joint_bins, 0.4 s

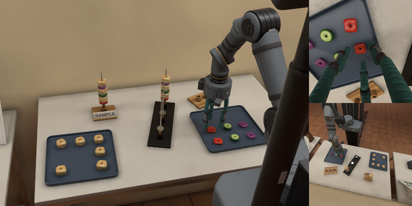R joints 18 -30 33 114 -10 38 -21, 544 21 49, 0 0 -100, -38 93 0, 53. Torso joints 773. Base. Camera -481 524 939, 79 -20 -58, -23 -97 2

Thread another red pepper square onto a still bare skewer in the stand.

128 128 130 129 129 124 129 105 131 128 128 128
